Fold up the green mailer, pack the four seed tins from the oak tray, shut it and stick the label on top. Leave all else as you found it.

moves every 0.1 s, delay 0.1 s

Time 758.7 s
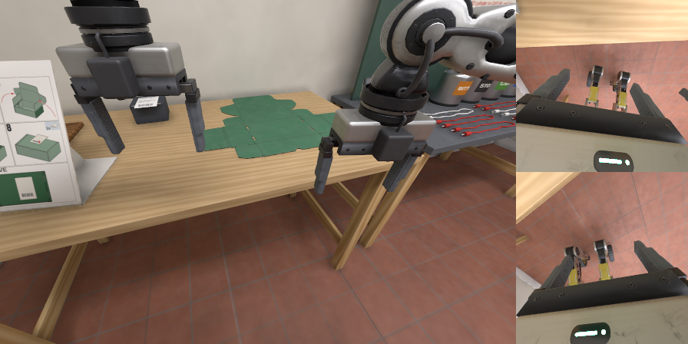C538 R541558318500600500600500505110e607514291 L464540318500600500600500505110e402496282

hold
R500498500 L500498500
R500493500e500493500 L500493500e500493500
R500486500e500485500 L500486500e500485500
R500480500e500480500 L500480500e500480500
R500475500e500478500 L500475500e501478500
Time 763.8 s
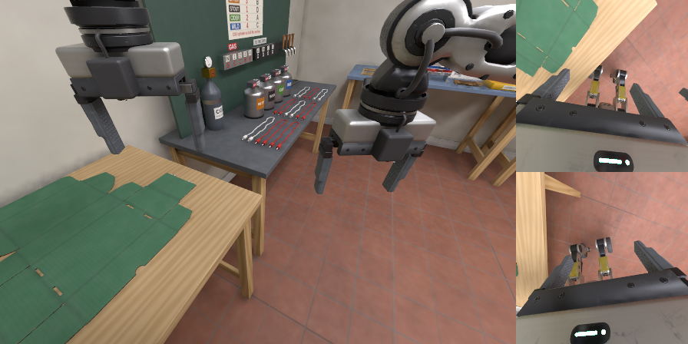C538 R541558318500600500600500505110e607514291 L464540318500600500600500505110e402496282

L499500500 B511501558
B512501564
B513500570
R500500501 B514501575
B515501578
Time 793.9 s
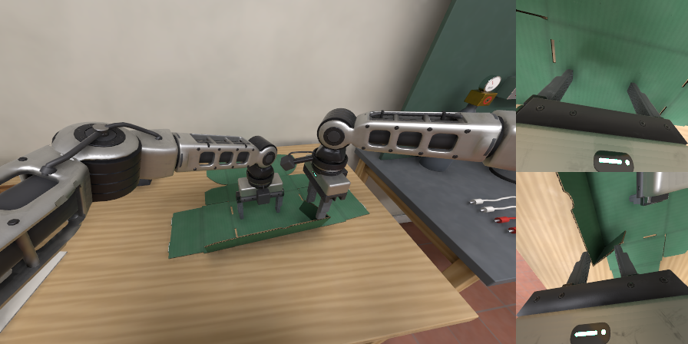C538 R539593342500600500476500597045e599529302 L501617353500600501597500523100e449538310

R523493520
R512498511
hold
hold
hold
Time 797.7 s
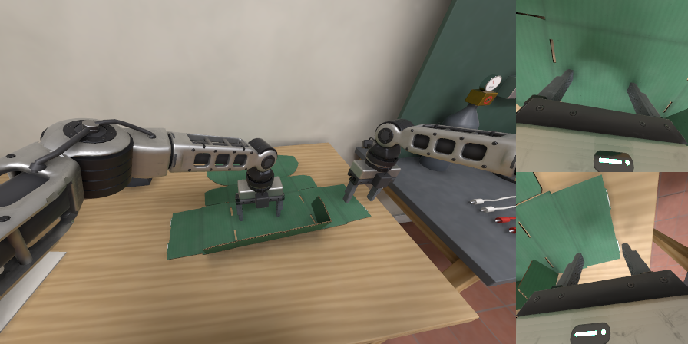C538 R574608358493600500598507517070e607536296 L501617350500600502599500515099e446537309

R500502498
hold
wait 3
R501501501
hold
hold
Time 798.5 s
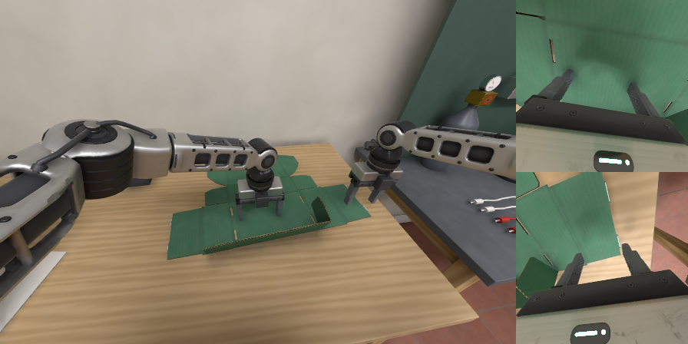C538 R575608357493600500598507516070e608536294 L501617350500600501599500515099e447537309

hold
R502501499499501500500 L501516495499500499500 B501500501
R504501495 L503516492 B504500505
R505501491500501500500 L504516489 B507500511
R505501490500501500500 L504516487498501499500 B509500514
R505501489 L502517486 B510500515
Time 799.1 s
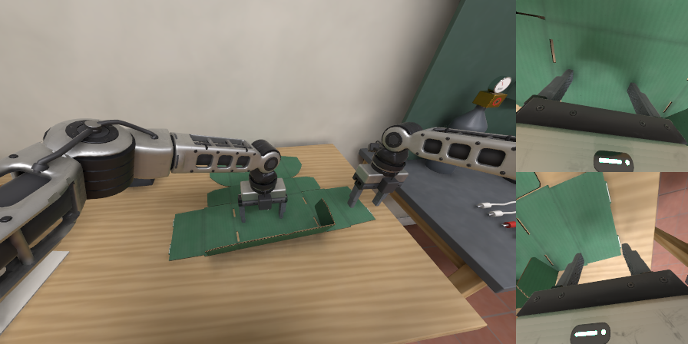C538 R577608353493600500599507515070e611536291 L504617347500600501599500513099e447537309

R506501490500501500500e508495492 L500517488499500499500 B509500513
R507501492500502500500e507497491 L499517492499500499500 B505500508
R507500494499502500500e506498493 L499517496499500500500
R507501495499502500500e504500494 L500517498499501500500
R505501497 L502516498
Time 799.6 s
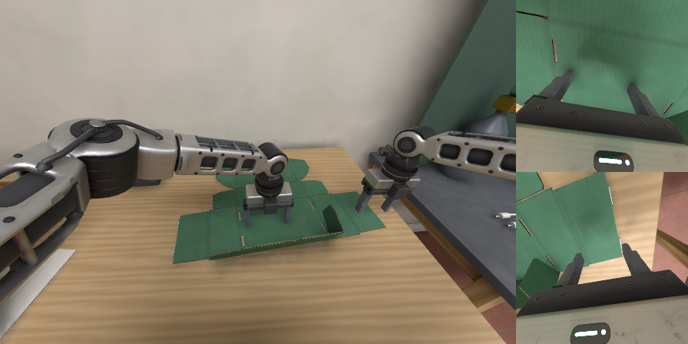C538 R581608349493600500599507512070e615534287 L507617345500600501599500512098e449537309

R505502499500501500500 L503516497
hold
hold
hold
R499509511499498500500 L501501501500500500500
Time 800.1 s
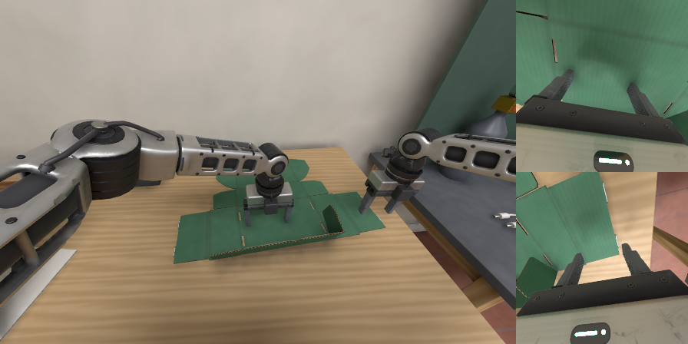C538 R582608348493600500599507511070e616535286 L507617345500600501599500512098e449537309

R497516520499495500500
R496517523500494500500 L500502502
R495515520500495500500
R495514513500497500500 L498502500
R496511504
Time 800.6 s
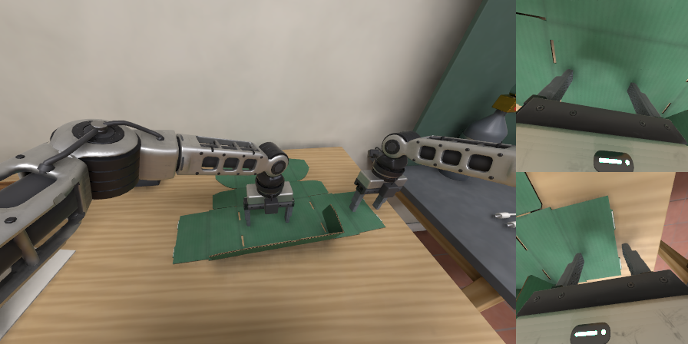C538 R580616357493600498598507519070e609538293 L507617345500600501599500512100e449537309

R495505499
R492503498
R490503498
R489503498
R492500498
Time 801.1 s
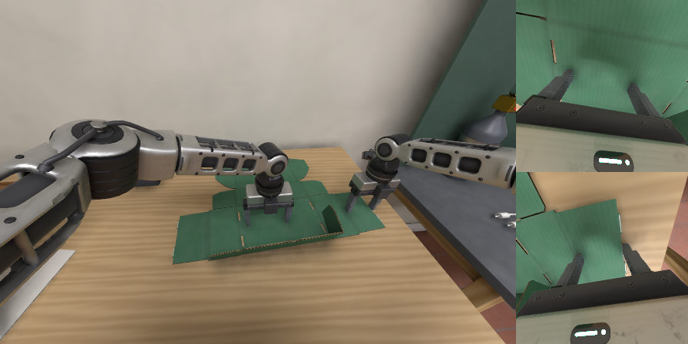C538 R577617357495600499598505519071e607539295 L507617345500600501599500512100e449537309

R493497498
R496493499
R498489499 L501502500
R496486499
R494484499
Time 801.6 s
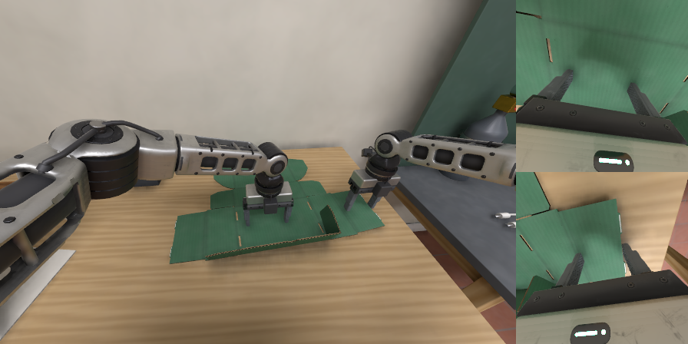C538 R576613357494600499598507519071e608538294 L507617345500600501599500512100e449537309

R490481498e501489500
R486480498
R482480497
R484482498
R503483507
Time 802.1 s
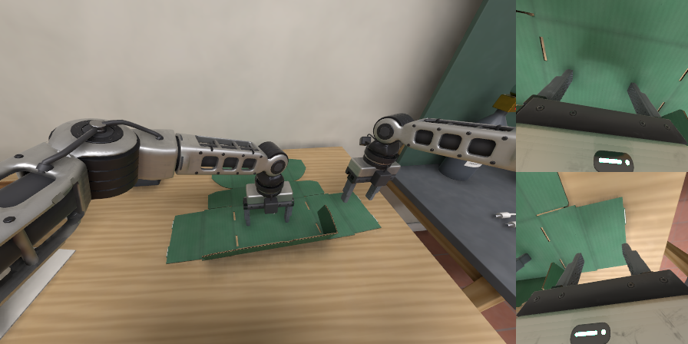C538 R570603356493600499598507519070e608533294 L507616345500600501599500512100e449537309

R520485518
R511492532
R490500542
R475508538
R470513528500500501500
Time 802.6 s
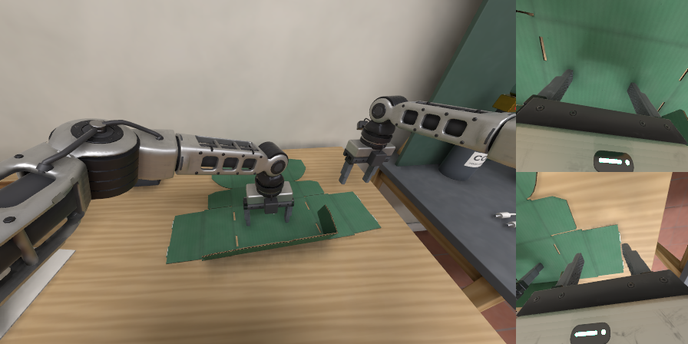C538 R569599372493600498598508519070e594534305 L507616344500600501599500512100e449537309

R469519520
R469523515500500501490e465512513
R474524508500500501500e474511508
R480521503500500501500e482510505
R489513501
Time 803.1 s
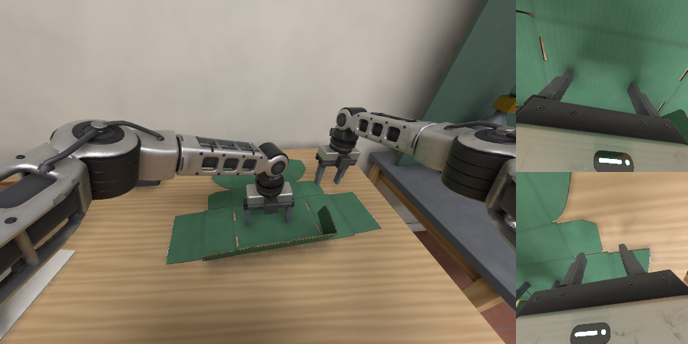C538 R554611378490599497598510519060e578541311 L507617345500600501599500512100e449537309

hold
hold
hold
R500500500
R502500499500500500510 L499501501500499500500
R511497493 L493499504499496500500
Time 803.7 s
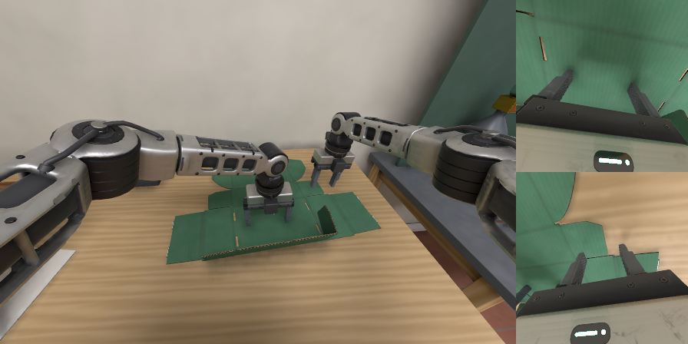C538 R553612378490599497598510519070e577542311 L507617345500600501599500512100e449537309

R522495486 L487497507499493500500
R530495479501500499500 L490500505500494500500
R532496474 L496506502
R532499470500500499500 L499512500
R530503469500500499500 L500517501
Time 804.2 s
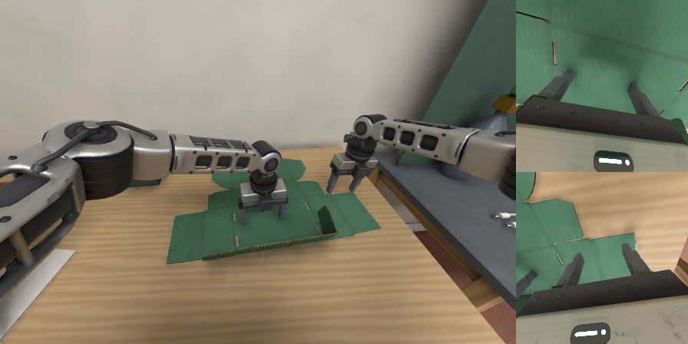C538 R568609367492600499598508519070e599538302 L503617347500600500598500519100e447538309

R524505473500500499500 L500518501
R518507480e520495483
R509513490e508499493
R501517497e500505500 L501518501
R498516501e498507501
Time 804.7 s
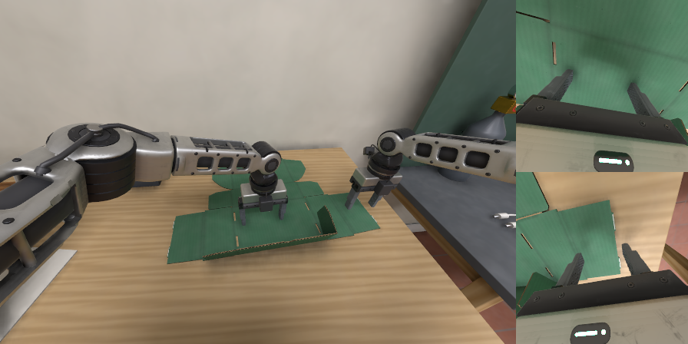C538 R576614357493600499598507519070e608538295 L503618347500600500598500519100e447539310

R497512502
R495508501 L502518501
R493504500
R492502500
R491501500499500500500
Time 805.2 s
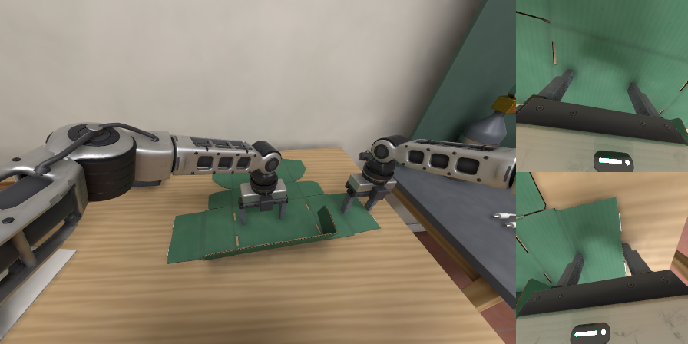C538 R574617357494600500598506519071e607539296 L503617347500600500598500519100e447538310

R491499500
R492496500
R492493500
R490490500 L502518501
R488488500
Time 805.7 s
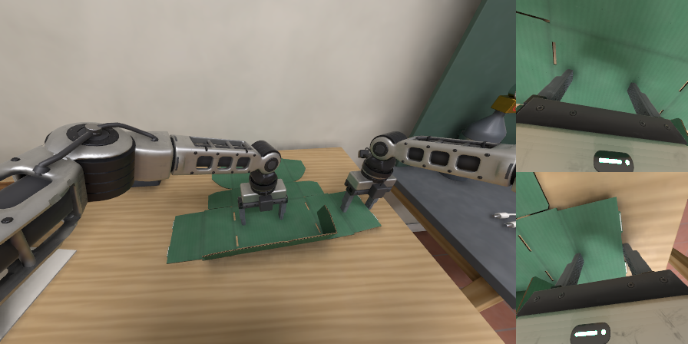C538 R574613357495600500598505519072e607538296 L503617347500600500598500519100e447538310

R487486499
R484484499
R480482498
R477483498
R479486499 L503518501
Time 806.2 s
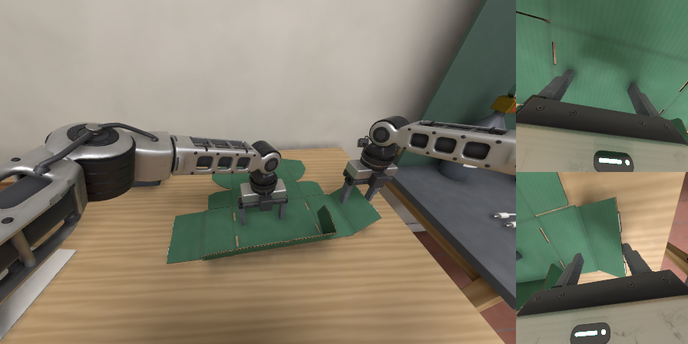C538 R568603356495600500598505519071e607534296 L503617347500600500598500519100e447538310

R501487507e499493500
R519487519e497494503
R510493535e481499516 L502518501
R490502545e462505530
R475510541500500501500e456508531
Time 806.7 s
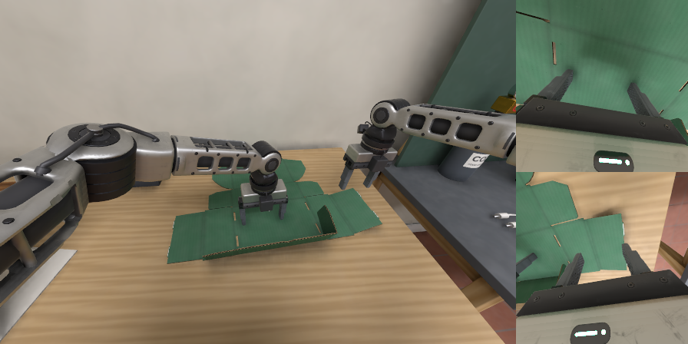C538 R568598368493600499598507519070e598533303 L504617347500600500598500519100e447538310

R470514530500500501500
R470520521500500501500
R470525516500500502490
R474526510
R480523505500500501500
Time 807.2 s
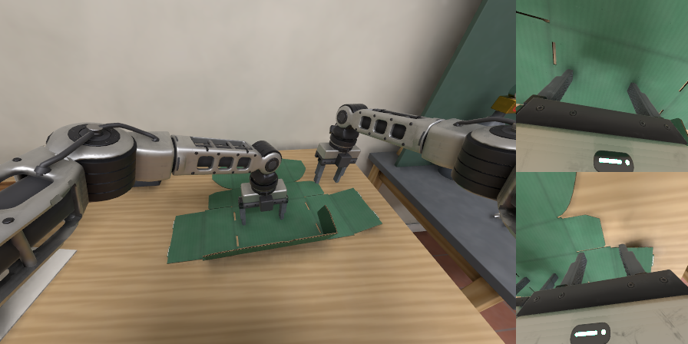C538 R552608378490600498598510519060e580540312 L504617347500600500598500519100e448538310

R489514503
R497506502
hold
hold
hold
hold
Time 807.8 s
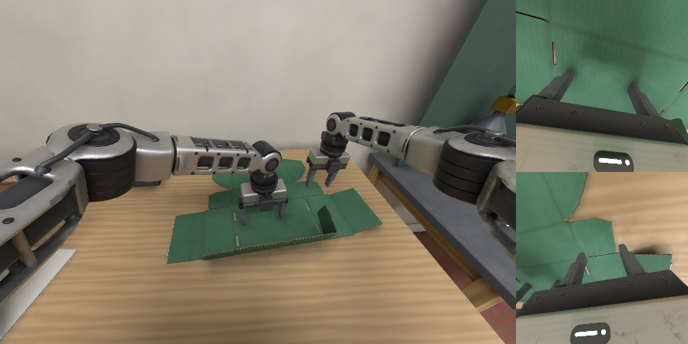C538 R549611378490599499598510519060e577542312 L504617347500600500598500519100e448538310

R500503502
R500504503
hold
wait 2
R501510502499500501500
R500517502498500501500
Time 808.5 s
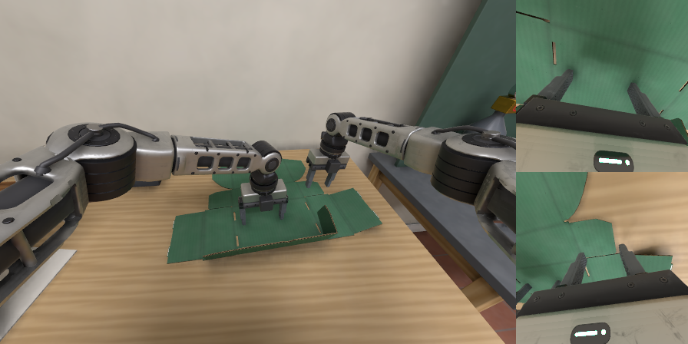C538 R549611378490599499598510519060e576543312 L504617347500600500598500519100e448538310

R500516502
R499510502
R500507502
R499507502
R497505501
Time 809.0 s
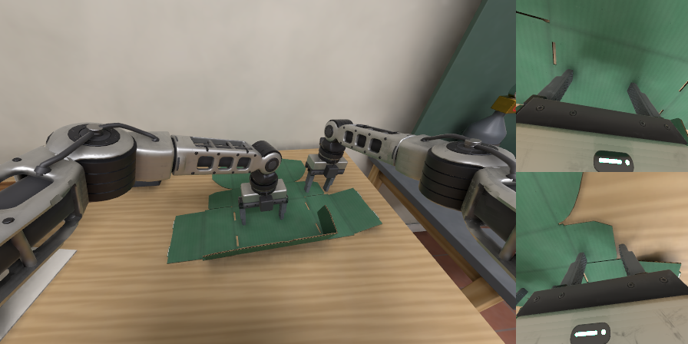C538 R549617378489599498598511519060e574546313 L504617347500600500598500519100e448538310

R493505500
R491505500
R490504500
R492502500
R492499500 L502518501
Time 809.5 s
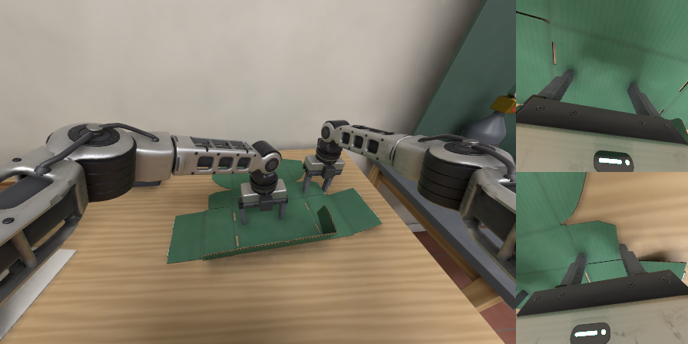C538 R547617378491600498598509518061e573545313 L503617347500600500598500519100e447538310

R491495500
R491492500499499502500
R489489500
R487487500e501488500
R485486499e500488502
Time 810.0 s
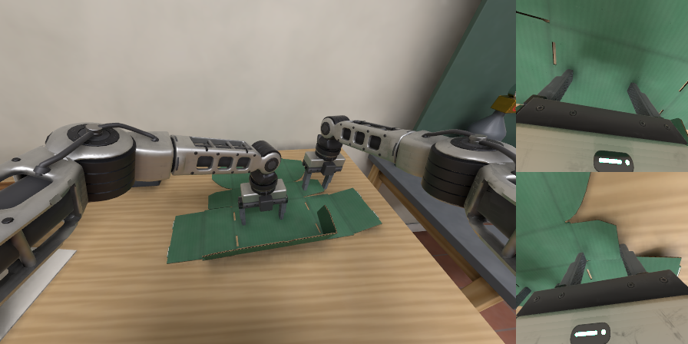C538 R546612378492600498598509518062e574542313 L503617347500600500598500519100e447538310

R485488499
R498497501
R512509504
R516519504 L502518501
R510523503
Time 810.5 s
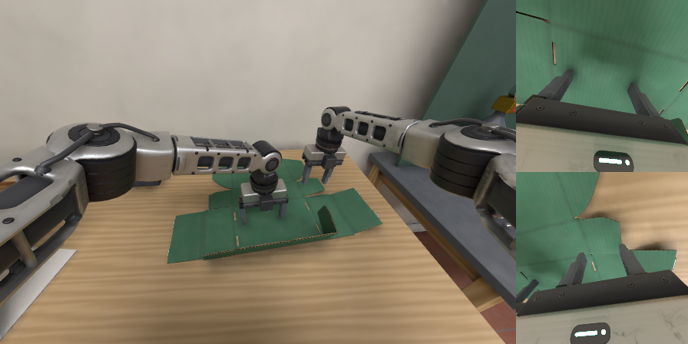C538 R548609378490599498598510519060e576541313 L504617347500600500598500519100e448538310

R502521502
R497514502
R495505501
R493497501
R490486500
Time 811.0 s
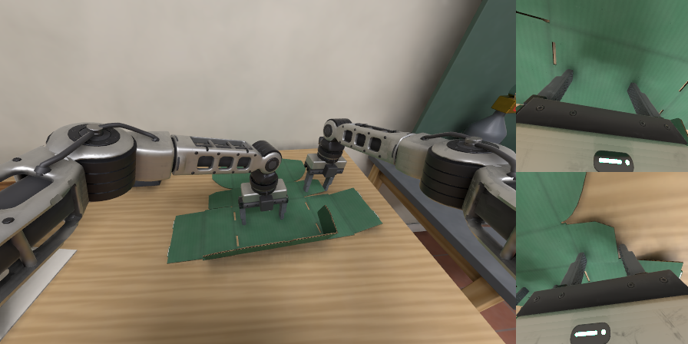C538 R547615378489599497598511519060e574544313 L504617347500600500598500519100e448538310

R485478499
R478477498
R471481497
R466488495499500505500e494491503
R463494495498500508500
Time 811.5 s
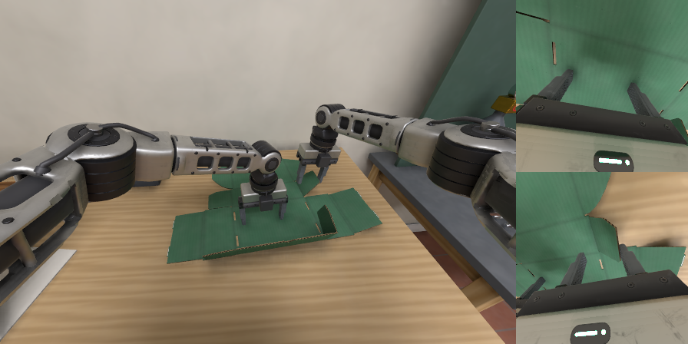C538 R537604376489599498598511519060e574538314 L504617347500600500598500519100e448538310

R464502495497500510500
R466509496497500512500
R473515497498500512500
R479518498498500511500
R486521499498500509500
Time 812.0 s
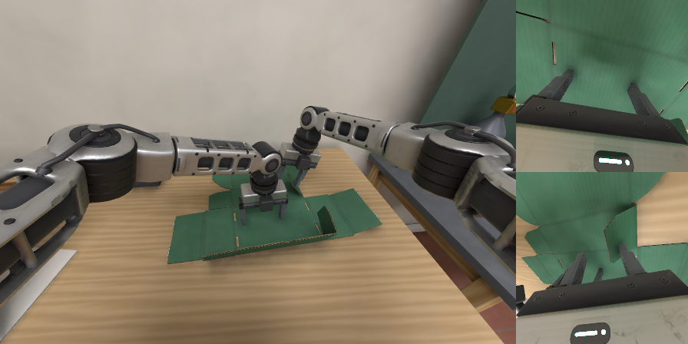C538 R520606373470595494593530518060e570544314 L504618347500600500598500519100e448539310

R491519500
R495495501500500496500
R496472501502500488500
R498475502502500490500e496475504
Re497489502
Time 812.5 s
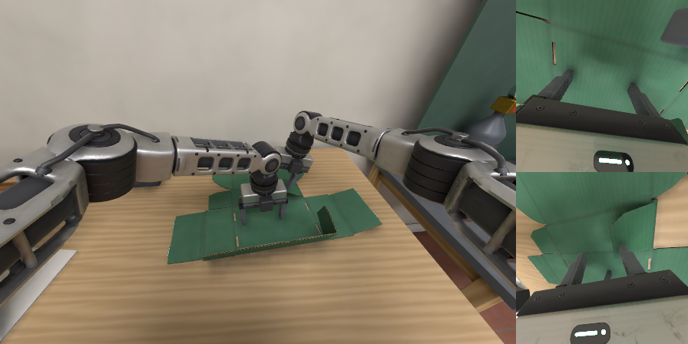C538 R515603372475597495595526519060e567539315 L504617347500600500598500519100e448539310

hold
R501502502
hold
L501515501
L498503502500500499500
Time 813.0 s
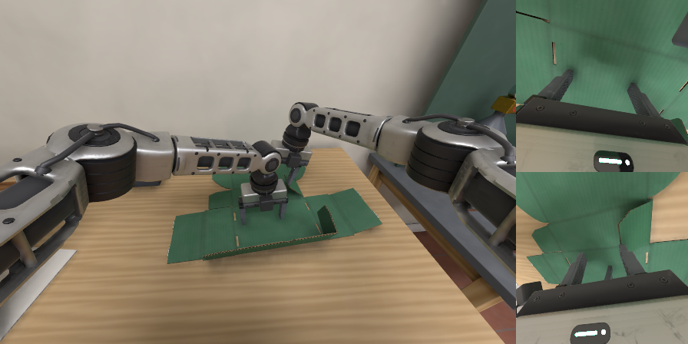C538 R515602372476597495595525518060e567539315 L504617347500600500598500519100e448538310

L491487504500500498500e487487501
L478473508501500497500
R499501498500500499500 L466468511501500496500
R500503491501500497500 L456479515501500497500
R502504482501500494500 L451490518500500497500
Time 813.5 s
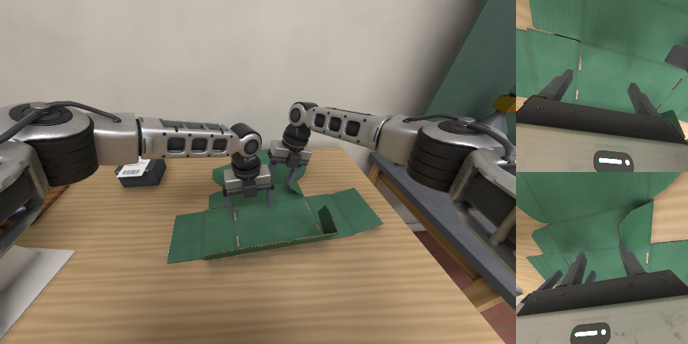C538 R515602370478597495596523519060e568538314 L489606351505600501598495519100e432531308

R506506475501500492500 L451498519500500497500
R508509471501500491540 L454502520500500497460e474502492
R508513470501500491500 L462508518501500498500
R507514472502500491500 L473510516501500498500
R506513477501500492500e506495498 L485508509
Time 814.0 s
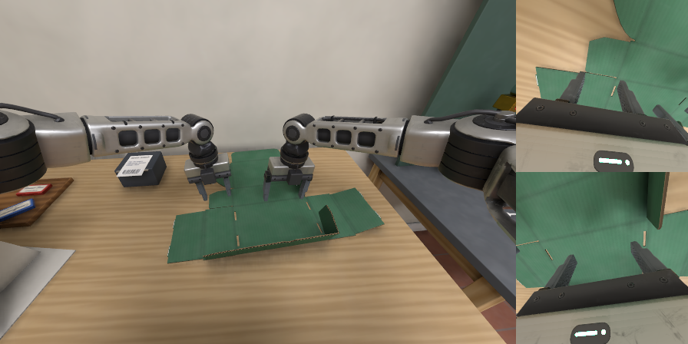C538 R519607355494600499598506519100e577535312 L467607361510599502598490519060e420533304

R505511483500500494500
R502506490500500497500
R501503496
R500501500
hold
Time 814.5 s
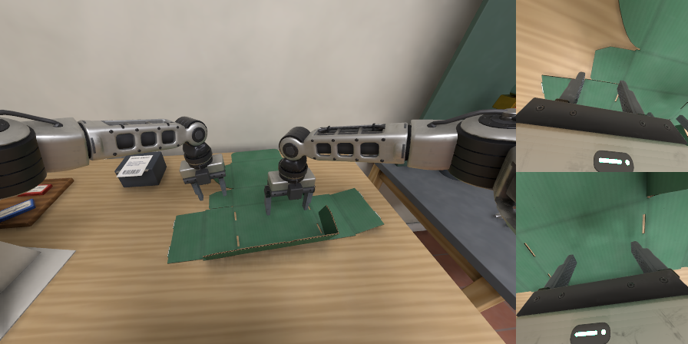C538 R521610350499600499598501519100e578535312 L466608361510599502598490519060e419534304

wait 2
R500500499
R499499498
hold
R499499499
hold
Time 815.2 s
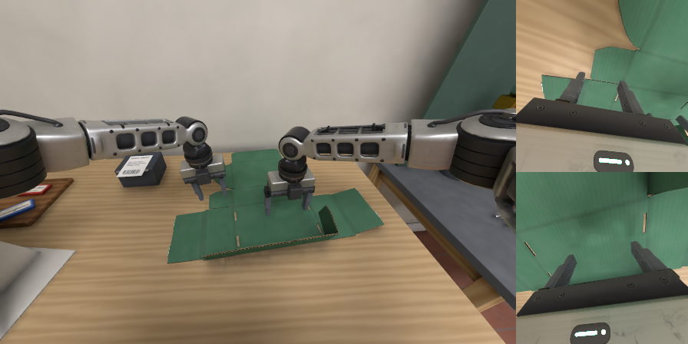C538 R520610350499600499598501519100e578534312 L466608361510599502598490519060e420534304

R500500500
R500501500
R501509500
R502518499500501500500 L500501500
R501519499 L501511501
R500514500 L503524501500501500500
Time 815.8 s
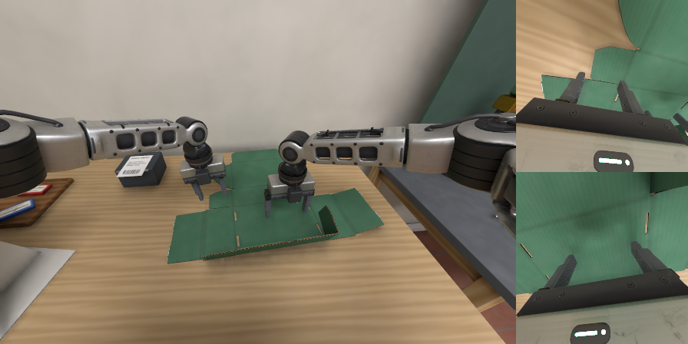C538 R521615349499600499598501518100e578538312 L466609362510599502598490519060e420535304

R500512500 L503523500
R501512500 L502512500
R501513500 L501506502
L500506502
L503504502
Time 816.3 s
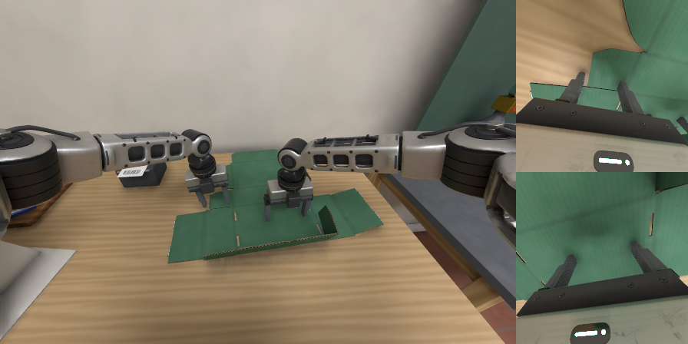C538 R520617350500600500598500518100e577539312 L467617362510599502598490518060e422539306

L507504502
L510503503
L511503503
L508501502
L506499501
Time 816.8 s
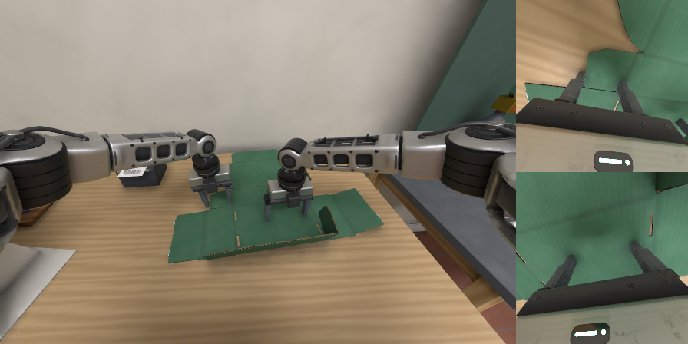C538 R521617350500600500598500518100e577539312 L469617363509600502598491519061e425540306

L507494501
L507490501
L509488502
L510486502
L513484502
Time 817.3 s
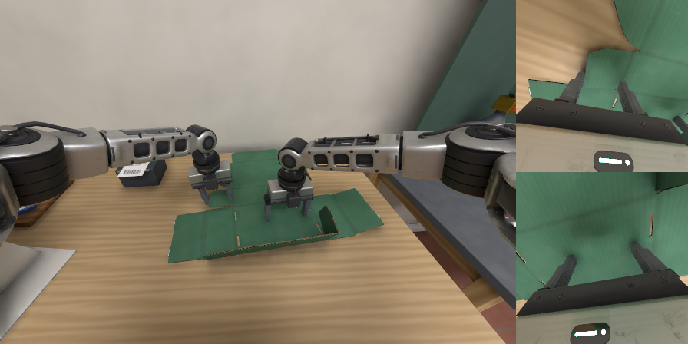C538 R521617350500600500598500518100e577539312 L470612363508600502598491519061e425537306

L514484502e505489502
L504493500
L489504498
L484515498
L489521500
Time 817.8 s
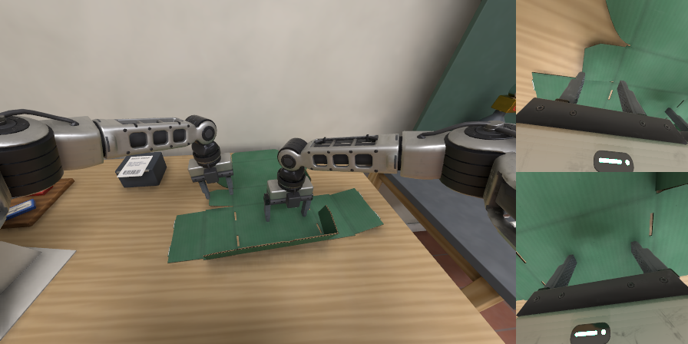C538 R520617350500600500598500518100e577539312 L468609363510600502598490518060e422535305

R500513500 L497521500
L501515501
L505505502
L508498503
L510487503
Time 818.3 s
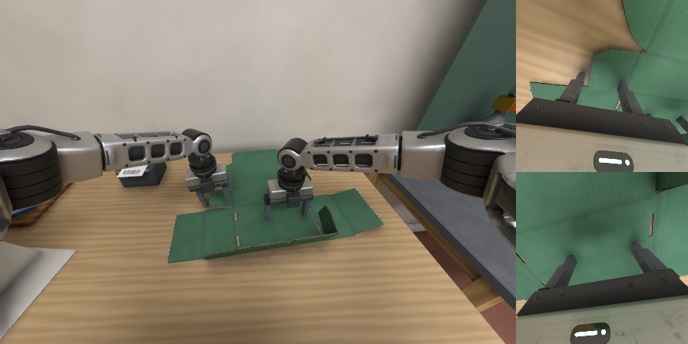C538 R520617350500600500598500518100e577539312 L468616362510599502598490518060e422539306

L513477503
R501513500 L521475505e513484504
L528478506
L535485507500501496500
L539492507501501492500
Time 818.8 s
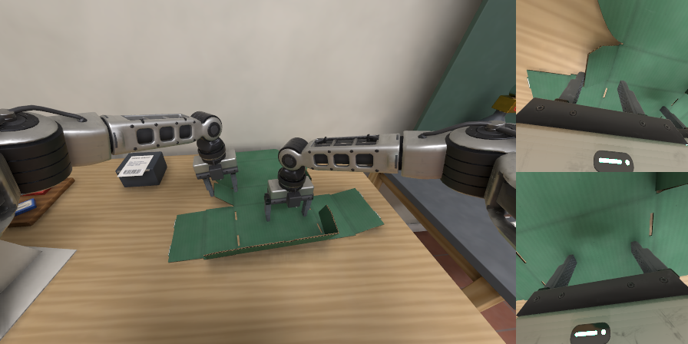C538 R521617350500600500598500517100e577538312 L478603364510599502598490518060e431533308

L538500507502500490500
L535506508502500489500
L530513507502500488500
L523517506502500488500
L515520504501500491500
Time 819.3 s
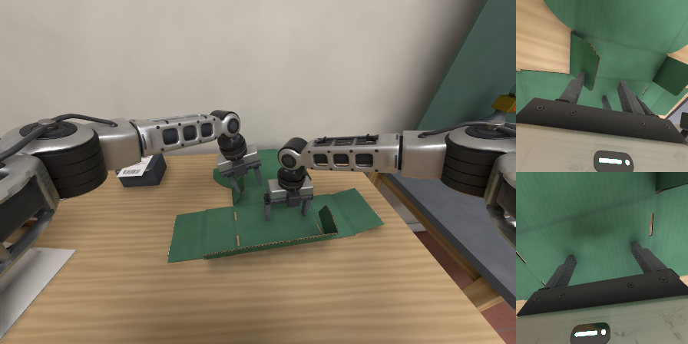C538 R520617350500600500598500518100e577538312 L496605367529596505594470517060e437540309

L510521503501500494500
L507500502499500503500e513494501
L505473502498500512500
L504470502498500511500
hold
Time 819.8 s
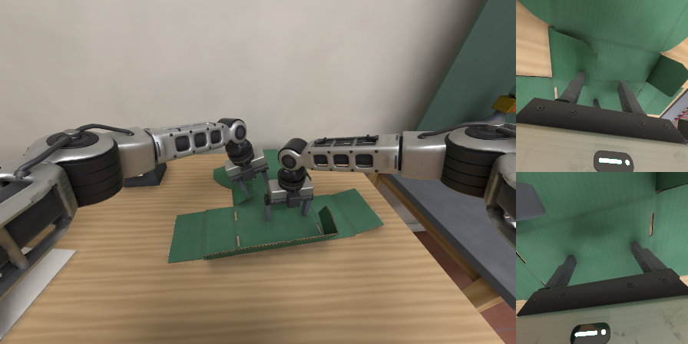C538 R520617350500600500598500518100e577539312 L500605368528596505594472517060e443539309

L499500502
hold
hold
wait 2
L499503503
hold
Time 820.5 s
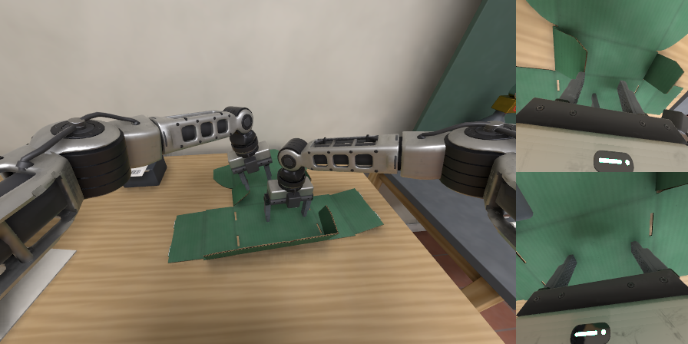C538 R520617350500600500598500518100e577539312 L501602368524597504595476517060e445537309

hold
L498502499500501501500
L489498488501509502500
L478493475502519503490
L470486464503527504500
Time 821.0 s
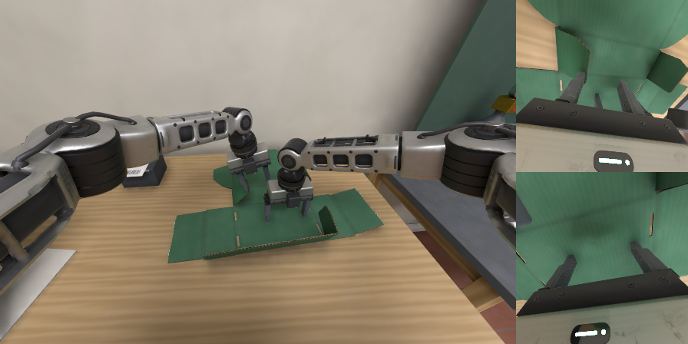C538 R520617350500600500598500518100e577539312 L497601365522597503597478508059e436534309

L469480457503531505500e452476490
L472479453503533506500e458475487
L476482450503533506500e463479485
L480489447503533506500e468485485
L484497444503533506500e474489486
